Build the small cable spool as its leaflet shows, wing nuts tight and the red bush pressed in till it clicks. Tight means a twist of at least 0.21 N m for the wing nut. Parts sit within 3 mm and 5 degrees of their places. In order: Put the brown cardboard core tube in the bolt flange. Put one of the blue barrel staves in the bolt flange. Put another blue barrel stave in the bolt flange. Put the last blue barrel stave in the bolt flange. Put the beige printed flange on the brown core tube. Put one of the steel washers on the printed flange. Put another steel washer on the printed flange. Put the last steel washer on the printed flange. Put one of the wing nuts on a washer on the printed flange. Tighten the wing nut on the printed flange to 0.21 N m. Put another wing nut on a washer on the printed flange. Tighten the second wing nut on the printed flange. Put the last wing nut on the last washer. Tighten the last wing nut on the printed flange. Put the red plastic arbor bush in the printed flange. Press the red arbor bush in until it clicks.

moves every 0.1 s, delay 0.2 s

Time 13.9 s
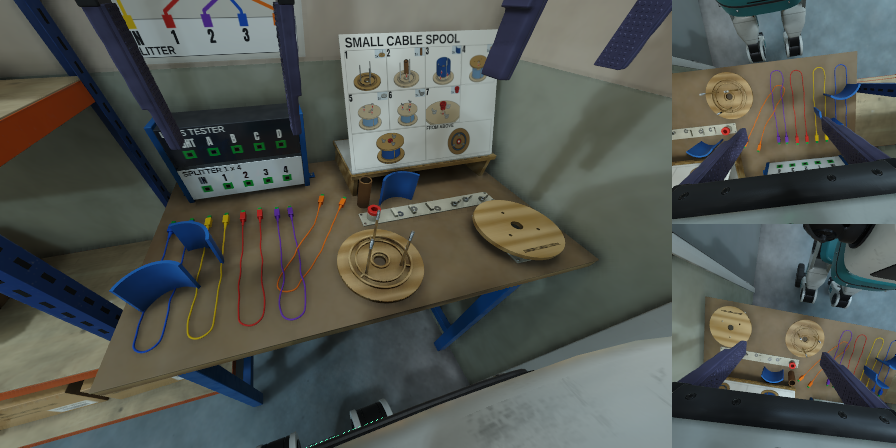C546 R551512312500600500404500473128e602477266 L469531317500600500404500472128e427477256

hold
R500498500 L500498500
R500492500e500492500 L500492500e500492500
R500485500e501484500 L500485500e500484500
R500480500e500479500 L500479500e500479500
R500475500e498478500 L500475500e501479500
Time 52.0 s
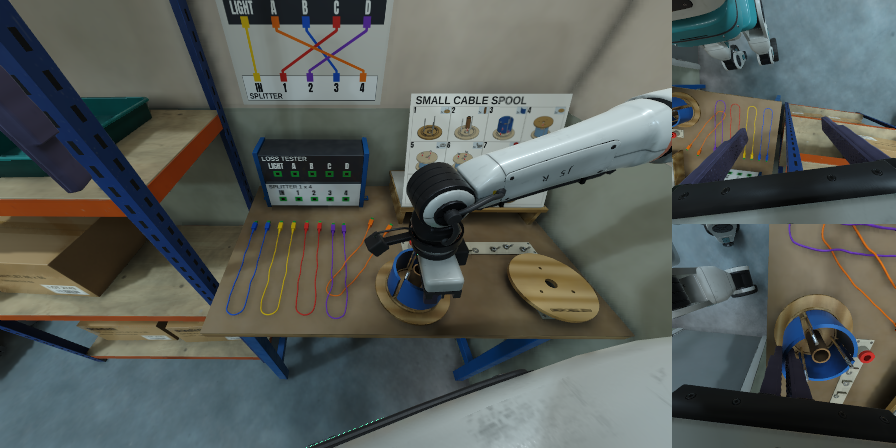C546 R546607302524597500506499600007e601516303 L422531288500600500404500472128e388483224

R500505504499500500500
R501510507
R501510505499501500500
R500508502
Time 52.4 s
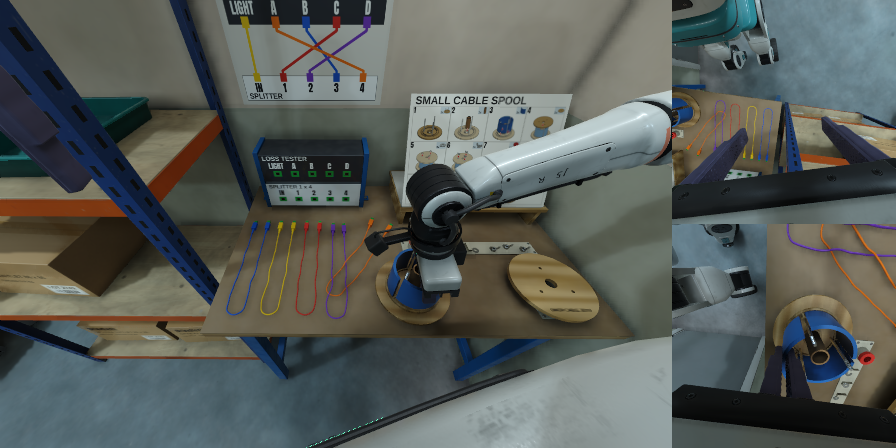C546 R547610303525597499506500600007e600518304 L422531288500600500404500472128e388483224

R500508501
R500507500
R500504500
hold
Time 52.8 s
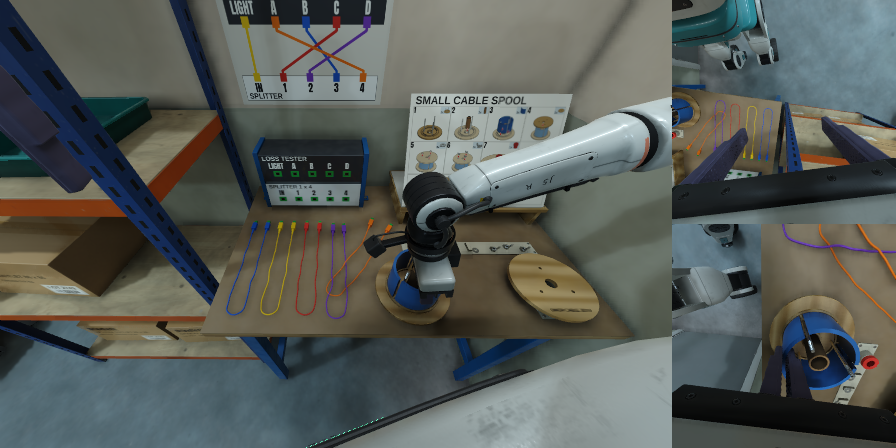C546 R547613304524597498507500600007e600519305 L422531288500600500404500472128e388483224

hold
R500500500500500500511
hold
hold
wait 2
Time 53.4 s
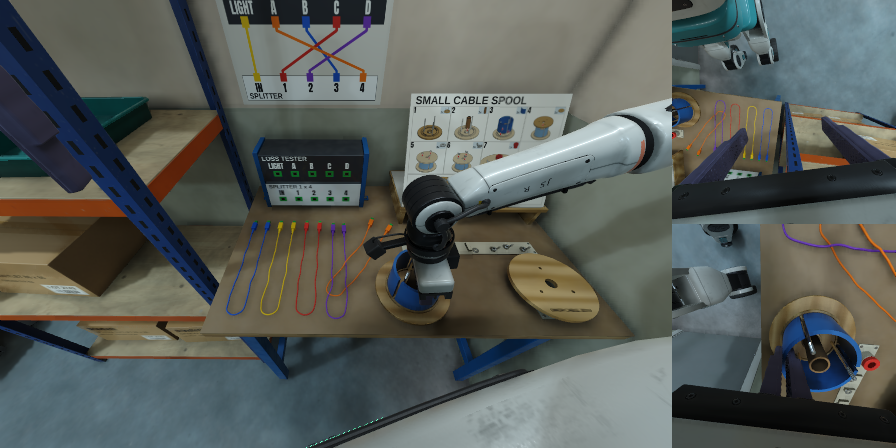C546 R547613304524597498507500600018e600520305 L422531288500600500404500472128e388483224

hold
R500491500
R500480500e502489495
R500472500e506484492
R500468500
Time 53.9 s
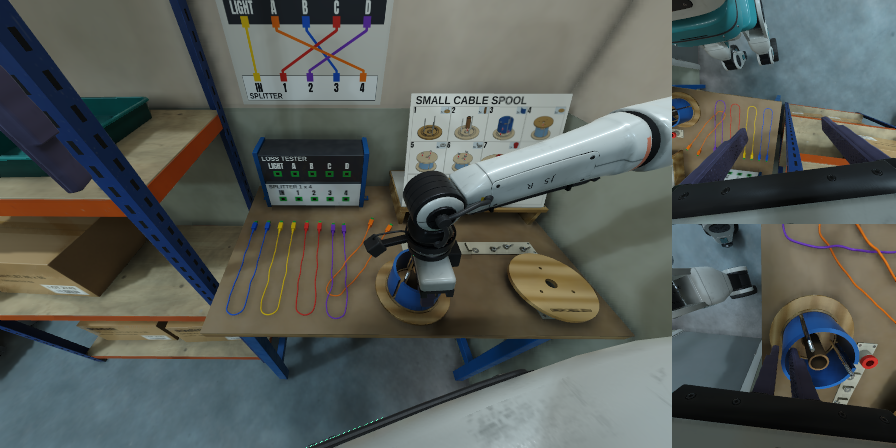C546 R547609304524597498507500600018e601517303 L422531288500600500404500472128e388483224

R500472500
R500481500
R500490500
hold
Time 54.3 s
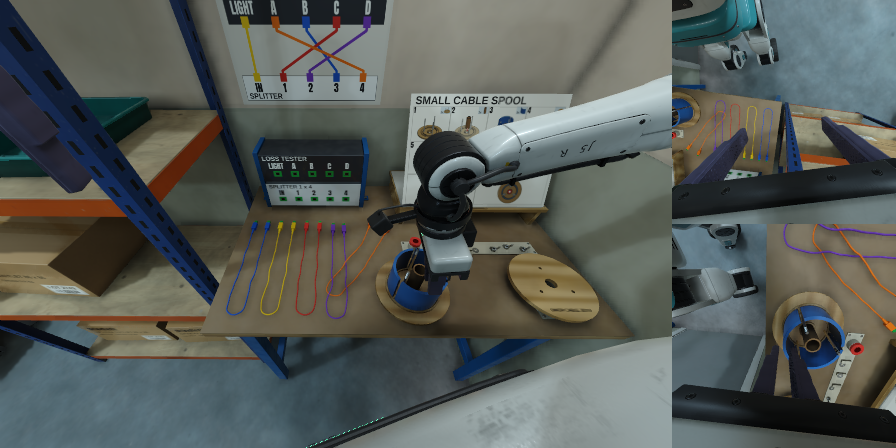C546 R547597304524597499507500600018e603512300 L422531288500600500404500472128e388483224

hold
hold
B498500497
B493500489
B486500478
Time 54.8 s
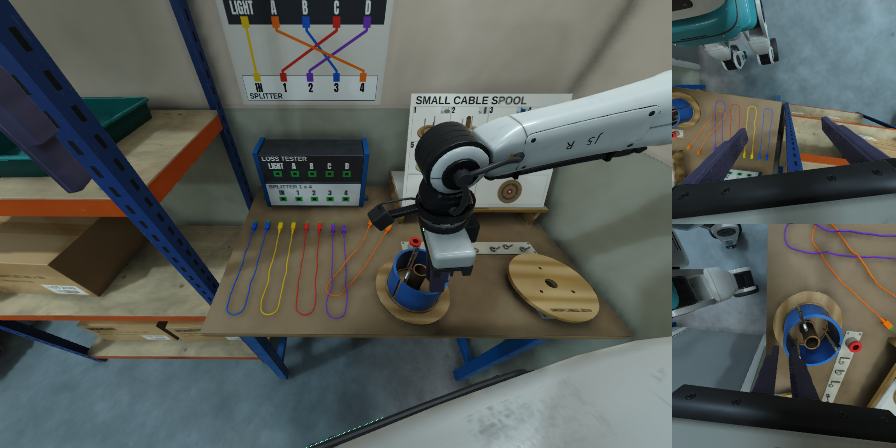C546 R547597304524597498507500600018e603512300 L423531288500600500404500472128e388483223

R501500499 L501499499 B479501466
B472501455
R501500499 B466501446
L501499500 B461502439
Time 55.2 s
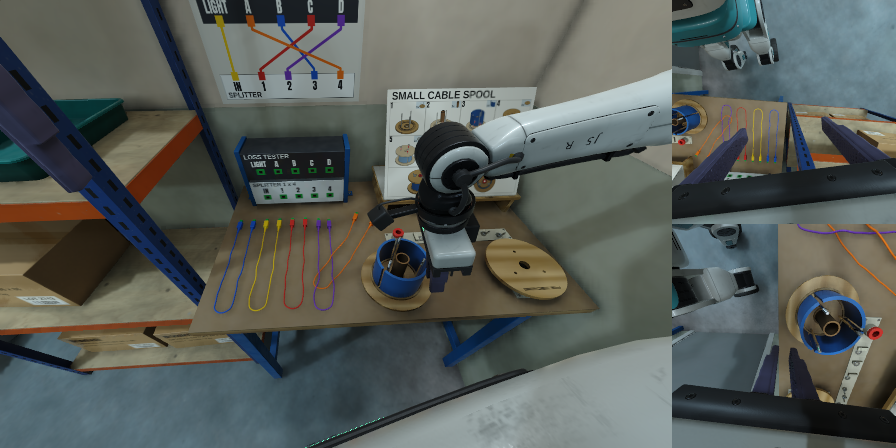C546 R547597304524597498507500600018e603512300 L423531288500600500404500472128e389483224

B457503433
R500499499 B454503428
L500500499 B453503425
B452504424
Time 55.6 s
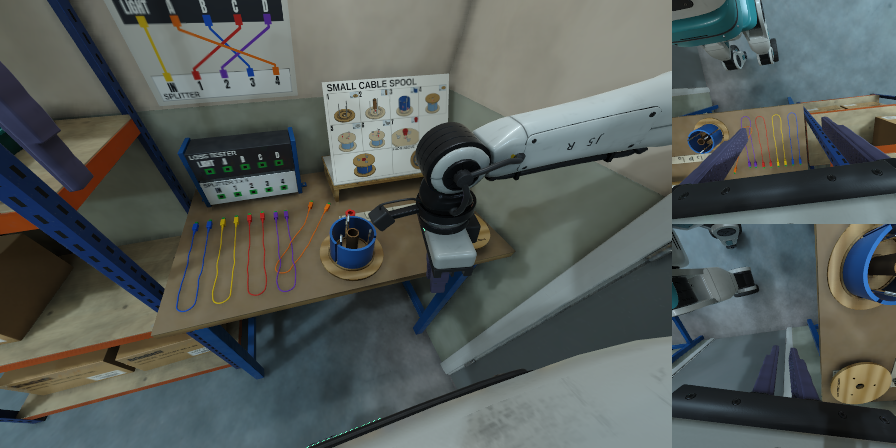C546 R547597304524597498507500600018e603512300 L423531288500600500404500472128e389483224

R500500500 B453504425
B455503428
B458502433
B462502439
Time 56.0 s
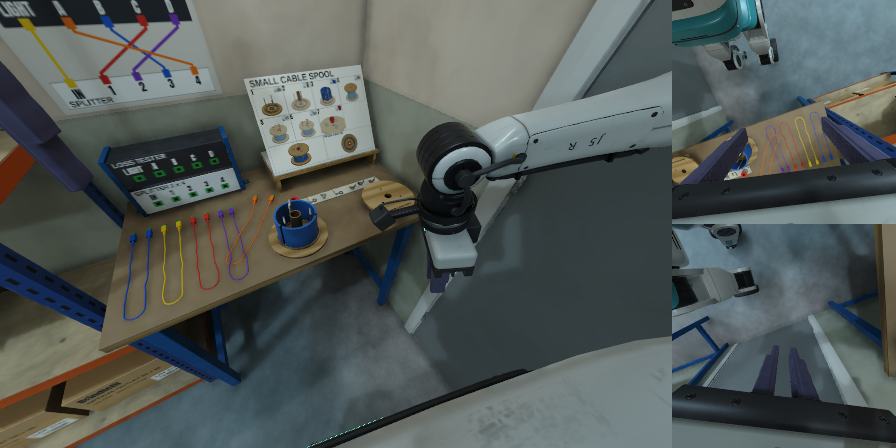C546 R547597304524597498507500600018e603512300 L423531288500600500404500472128e389483224

B467502447
B473502456
R499500501 B479501466
L499501501 B486500478
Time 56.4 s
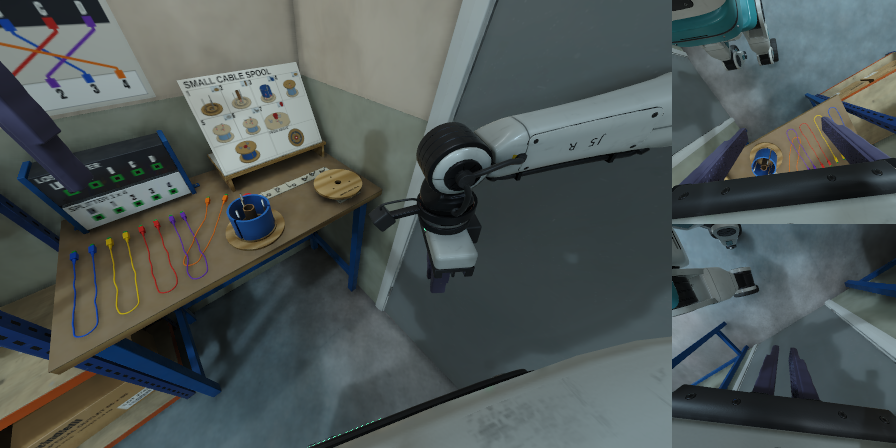C546 R547597304524597499507500600018e603512300 L423531288500600500404500472128e388483224

R499500501 L499501500 B493500490
hold
hold
hold
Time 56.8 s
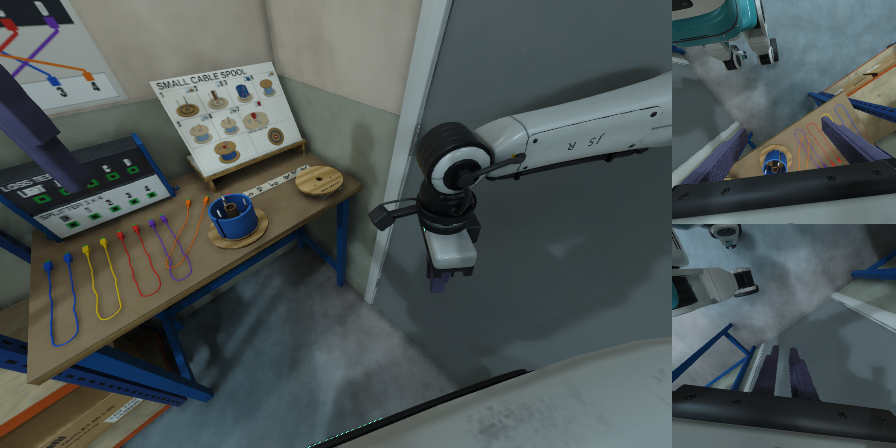C546 R547597304524597499507500600018e603512300 L423531288500600500404500472128e388483224

hold
R500500500
L499500500
hold
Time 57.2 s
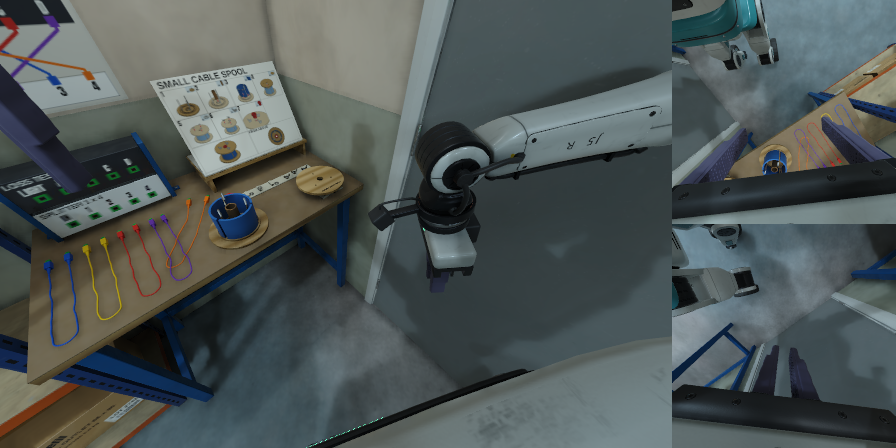C546 R547597304524597498507500600018e603512300 L423531288500600500404500472128e388483224

hold
R490506506498498507500
R478512513495495516500
R469515520495493522500
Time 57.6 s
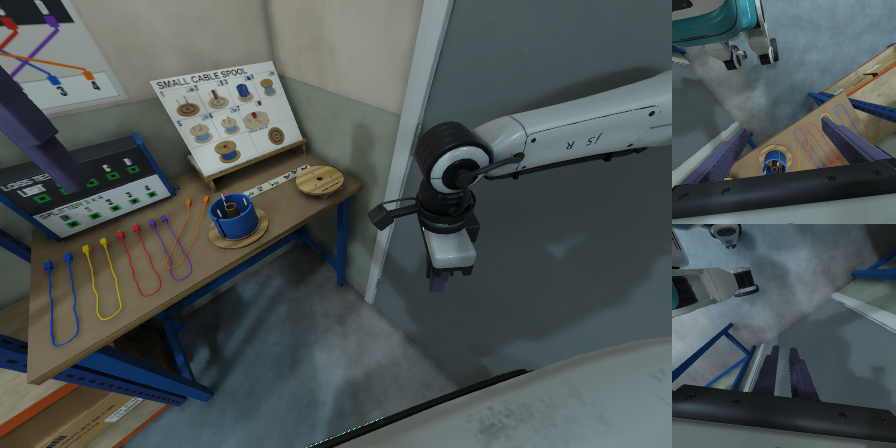C546 R545598305520598497506501600018e604513300 L422531288500600500404500472128e388483224

R463516526498492527500
R460515533502491529500
R461513538505492529500
R464511543509493527500e510517494
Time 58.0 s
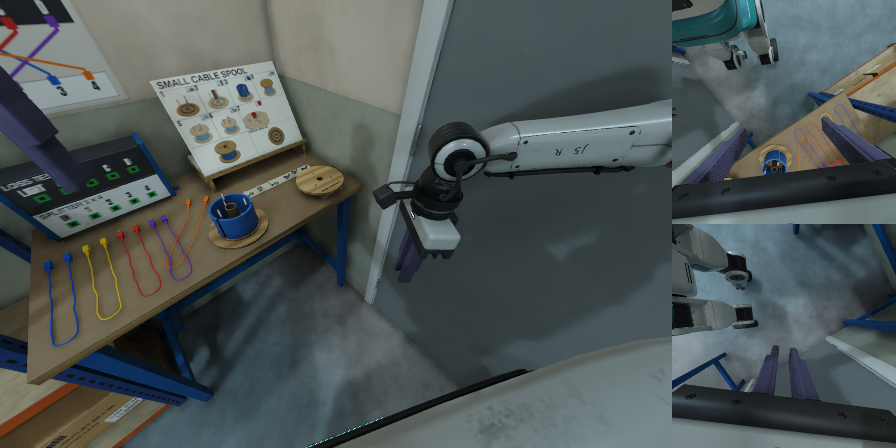C546 R529604316483598494492505600018e611523297 L422531288500600500404500472128e388483224

R467509546514494526500
R470507548517495523500
R474505550519497521500
R477504552522498519500
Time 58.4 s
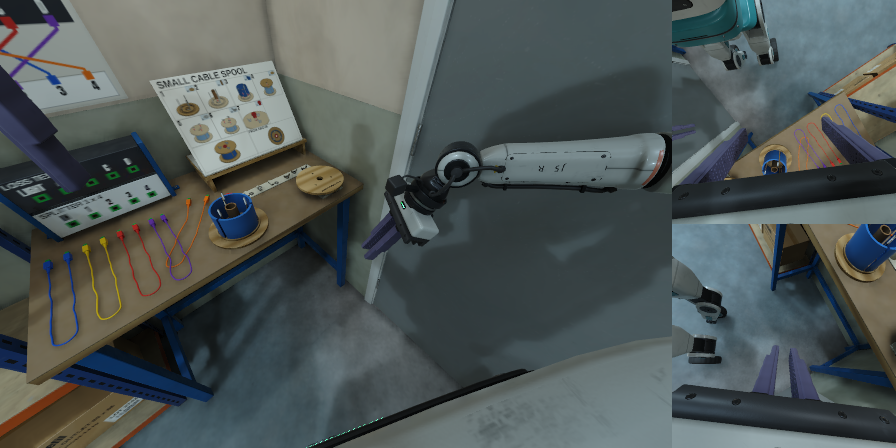C546 R515609336448585507484482597018e613531296 L422531288500600500404500472128e388483224

R480503553524499516500e495515505
R483502554525500513500
R486501555527501511500
R489500556529502509500e482514514
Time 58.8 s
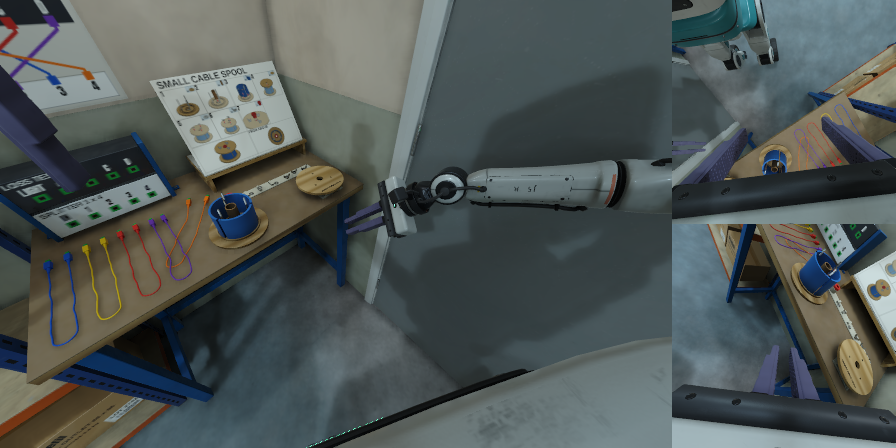C546 R506610359430564531490448584018e610539299 L422531288500600500404500472128e388483224

R491499556531503508500e477510517
R493497557533504505500e473516517
R497497557534506502500e469525516
R499496552534507500500e467528513
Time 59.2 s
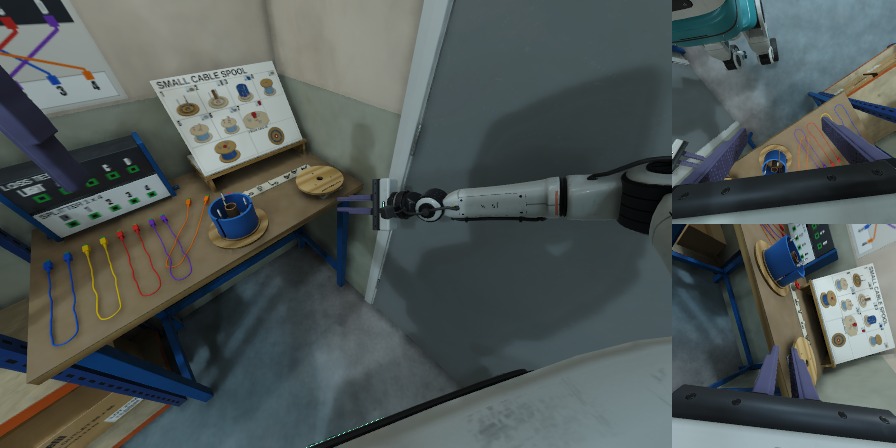C546 R501610383425535557499415552018e601546305 L422531288500600500404500472128e388483224

R500496544532508499500e467533508
R500496533526507498500e472530504
R501498522518506498500
R500497512510504499500
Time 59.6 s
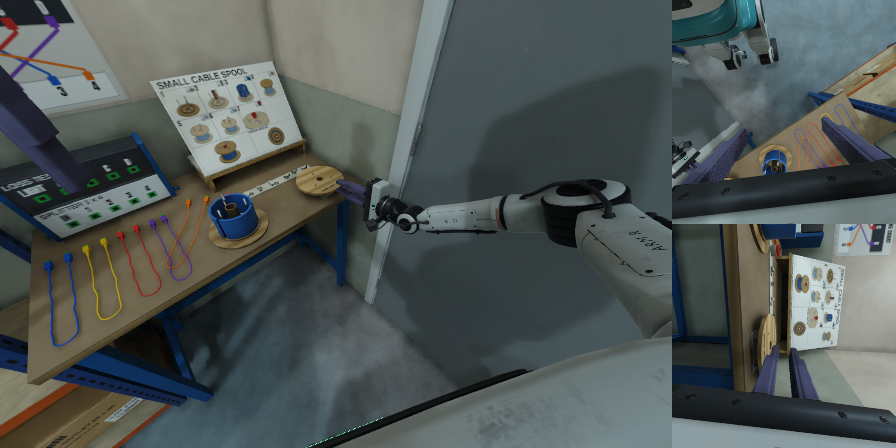C546 R501609403432506573501400509018e587559309 L422531288500600500404500472128e388483224

hold
hold
hold
R500512502
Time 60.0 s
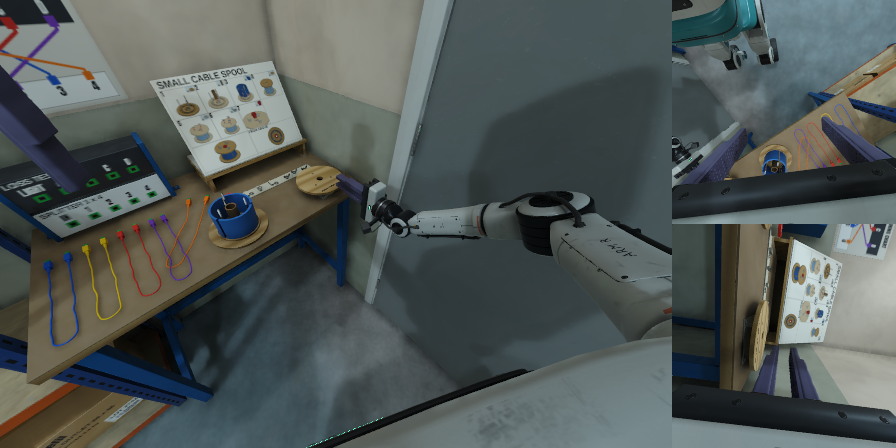C546 R501608406435500576500400500018e584562310 L422531288500600500404500472128e388483224

R500524503
R500530503
R499529505
R495522508
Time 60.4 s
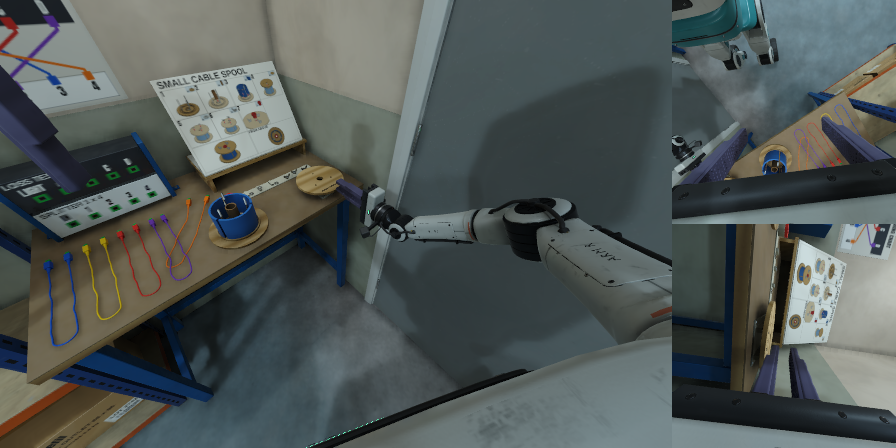C546 R501616407434500575500400500018e578567309 L422531288500600500404500472128e388483224

R491512511
R490505513
R490502513
R493500509
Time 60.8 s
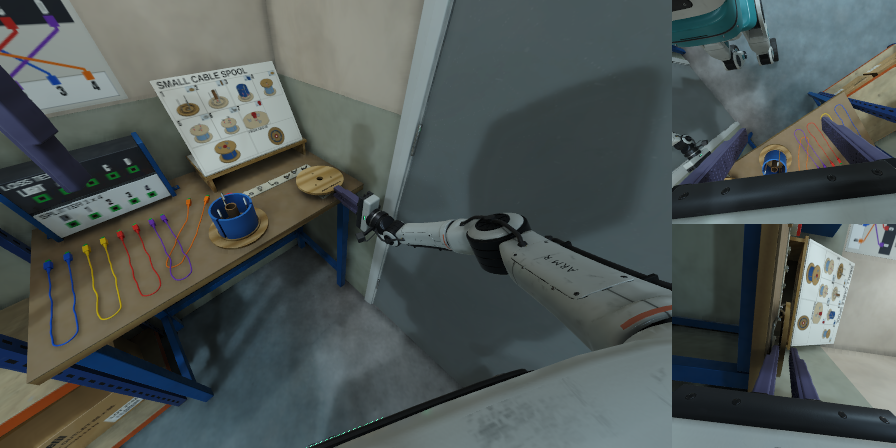C546 R498623411434500575500400500018e565574309 L422531288500600500404500472128e388483224

R496500505
hold
hold
hold
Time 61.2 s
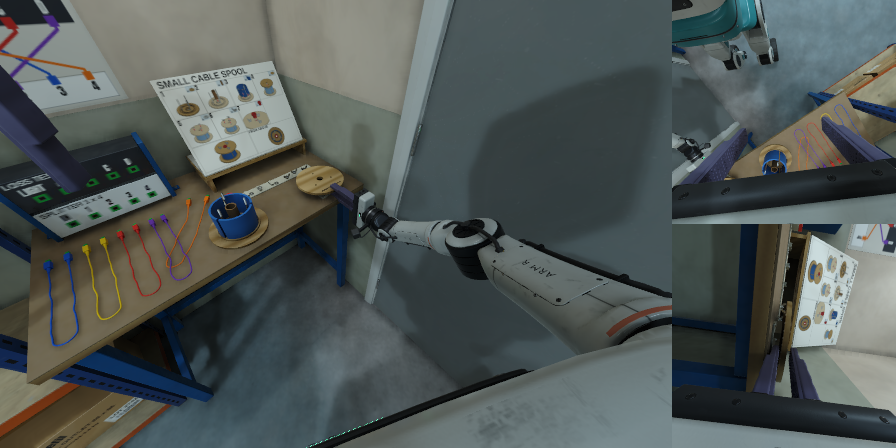C546 R496623414434500575500400500018e560575308 L422531288500600500404500472128e388483224

R500500500500500500482
hold
hold
hold
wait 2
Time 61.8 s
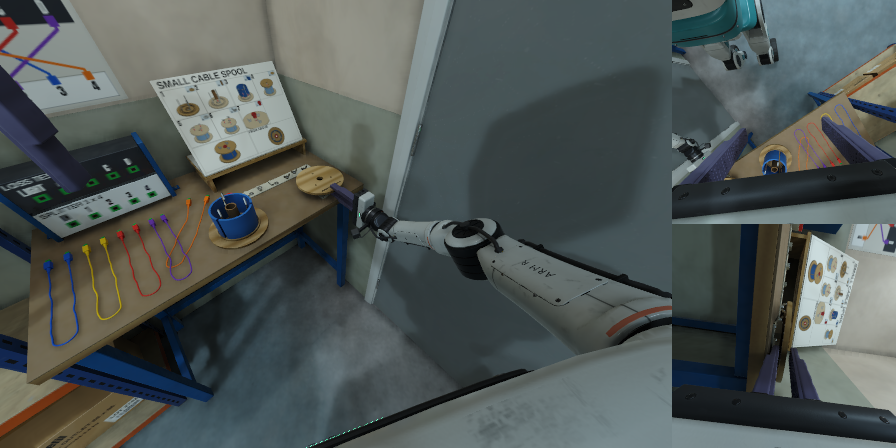C546 R496623414434500576500400500008e560575308 L422531288500600500404500472128e388483224

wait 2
R500486500
R500471500
R501456501
R498452498
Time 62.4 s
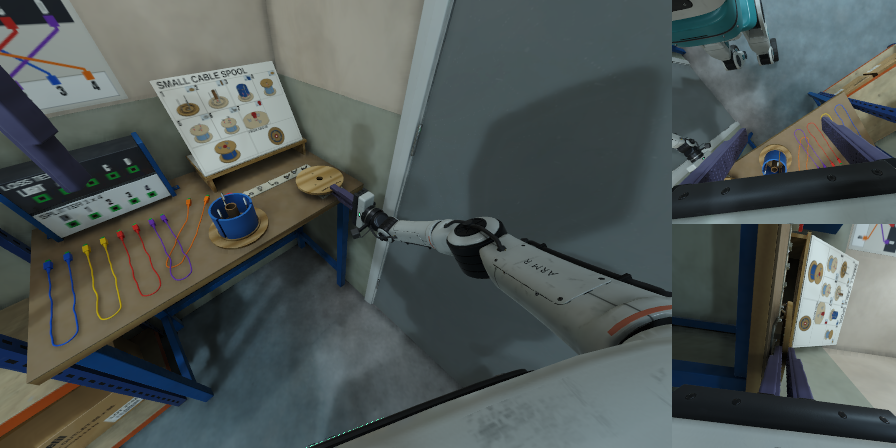C546 R496619414435500576500400500008e567570310 L422531288500600500404500472128e388483223

R491453492e528472504
R483459483e521479502
R472474473
R464489466501499501500
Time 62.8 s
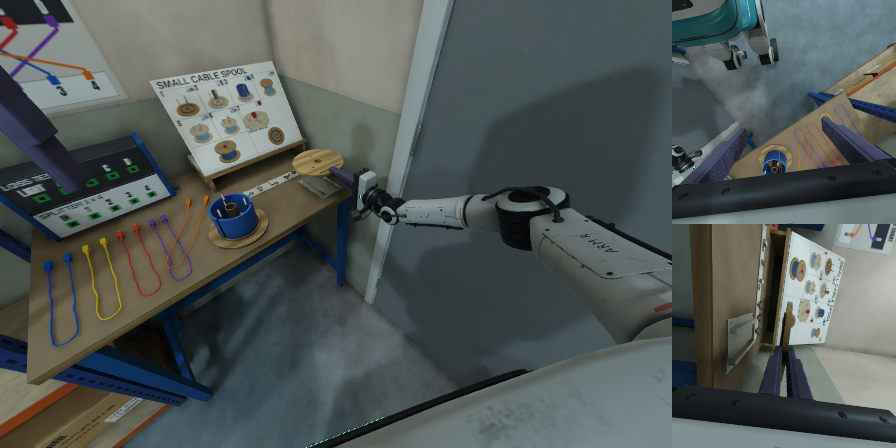C546 R493600412435501576499400501008e580558312 L422531288500600500404500472128e388483224

R461498463
R461498463
R461499463e484503503
R460499463e480503504
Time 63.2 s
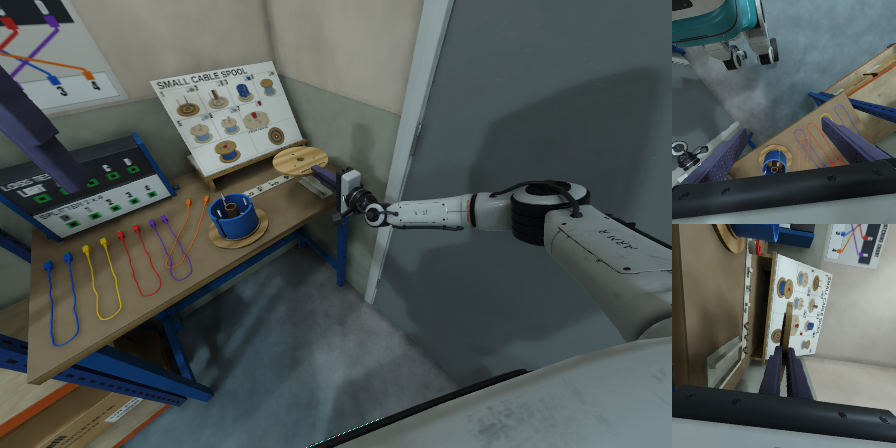C546 R478595397435500576500400501008e578560312 L422531288500600500404500472128e388483224

R460499463501499500500e478505503
R461499463e476507502
R461499463
R461500463
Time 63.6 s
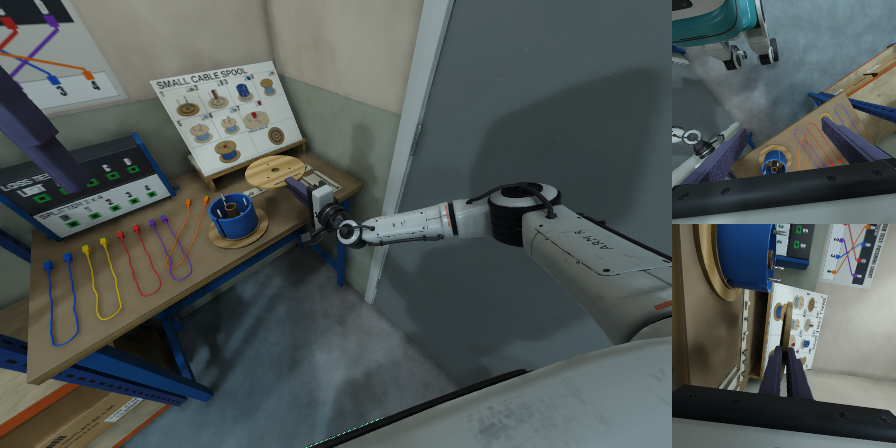C546 R460595380434500575500400500008e569561314 L422531288500600500404500472128e388483224

R461499463500499501500
R463500465
R470502472
R480504481
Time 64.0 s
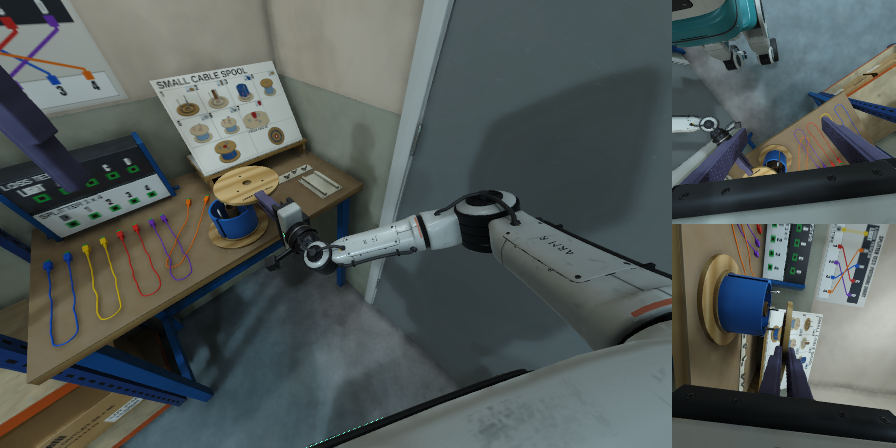C546 R443595364434500575500400500008e555566313 L422531288500600500404500472128e388483224

R490503490501499500500
hold
hold
hold
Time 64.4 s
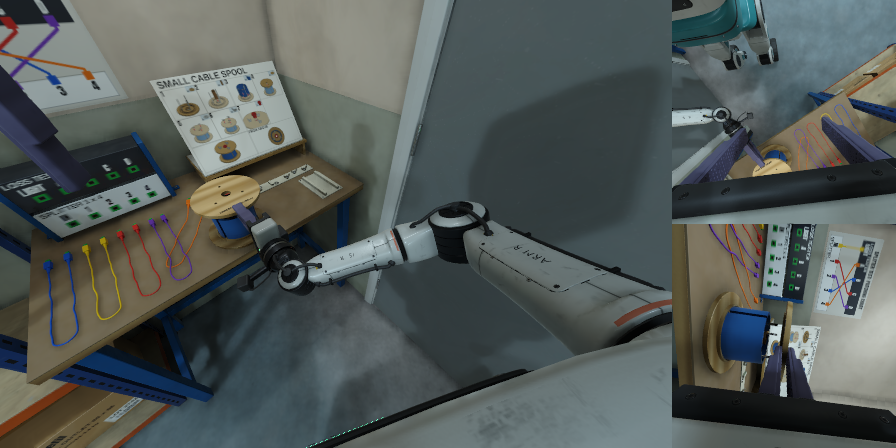C546 R436596357434500575500400500008e550568311 L422531288500600500404500472128e388483224

R499504501500500501500
R498508502
R498509501
R499508500
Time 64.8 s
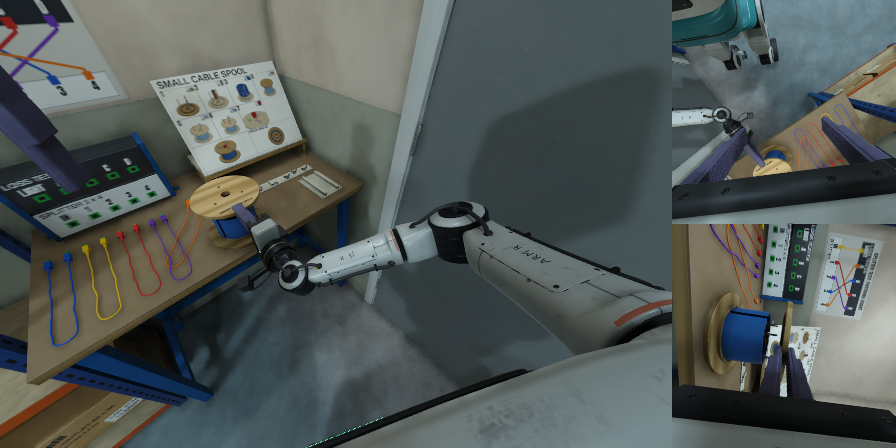C546 R435598357433500575500400500008e549569311 L422531288500600500404500472128e388483224

R500508500
R500508500
R500508500500501500500
R500507500
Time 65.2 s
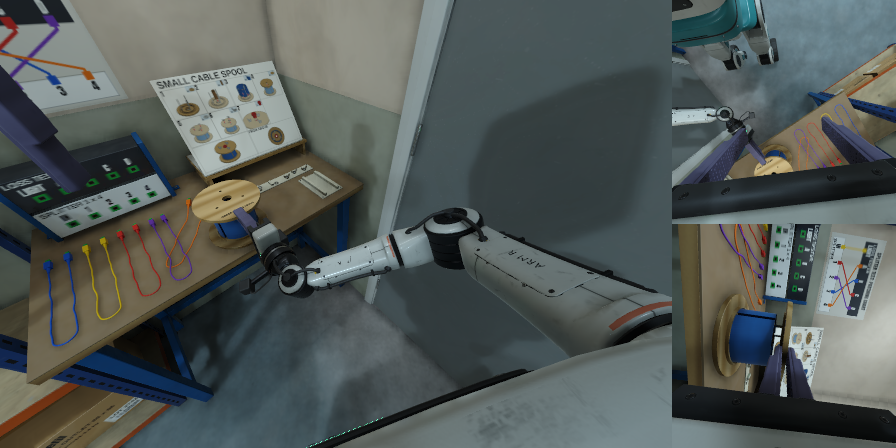C546 R435602358433500575500400500008e548571310 L422531288500600500404500472128e388483224

R500507500
R501507500
R500504499
R500501500
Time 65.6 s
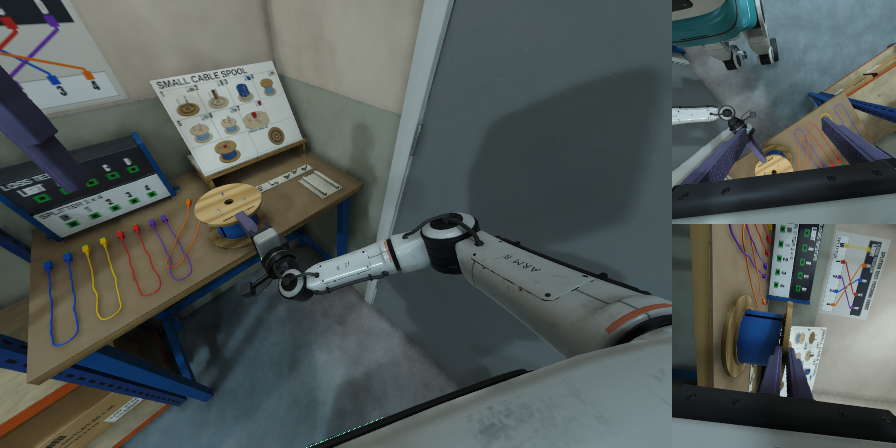C546 R435605358434500575500400501008e548573308 L422531288500600500404500472128e388483224

hold
hold
hold
R500500500500500500510
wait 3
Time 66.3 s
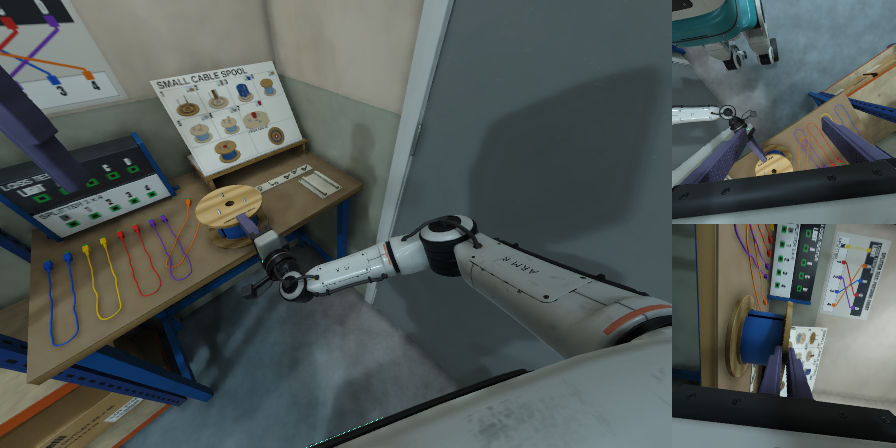C546 R435606358434500575500400500008e547573308 L422531288500600500404500472128e388483224

R501500498
R508500491
R515501484
R517500482e515499502
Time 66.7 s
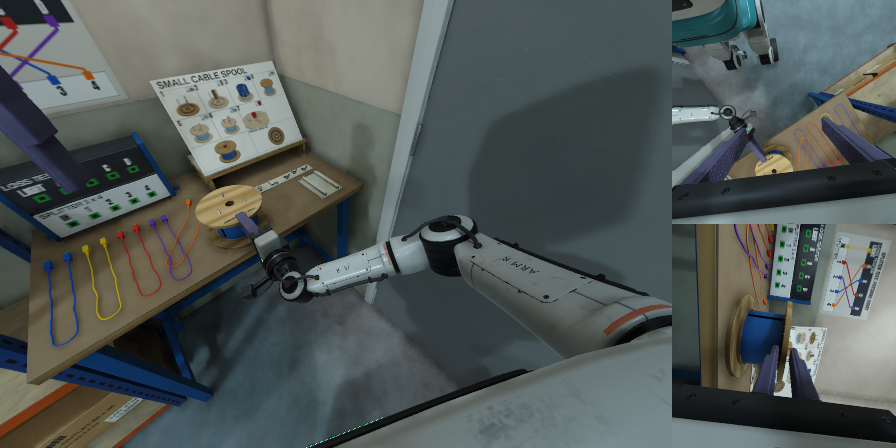C546 R436606357434500575500400500018e549573308 L422531288500600500404500472128e388483224

R515498483500498500500
R510493486499491499500
R507487489498483498500
R508483489498477496500
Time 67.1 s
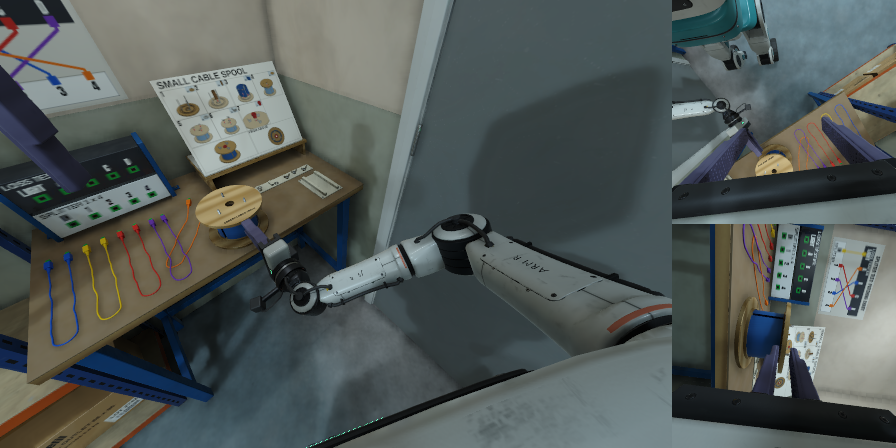C546 R443605349432501573500400501018e557571310 L422531288500600500404500472128e388483224

R512483486497475494500
R516486485496476490500
R520490486495477487500
R522493489495480486500
